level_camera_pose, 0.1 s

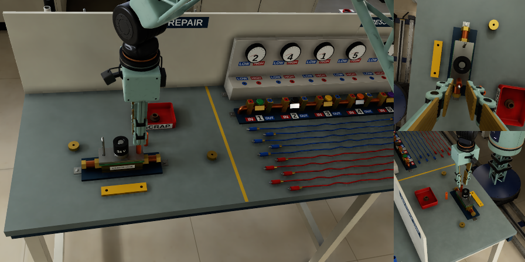R -72 733 698, 0 100 1, -21 -1 98, 30. Camera 876, 8 71 70, 99 -12 0
R482683424500600501479499598030

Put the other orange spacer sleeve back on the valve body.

R483675429500600500479500598030
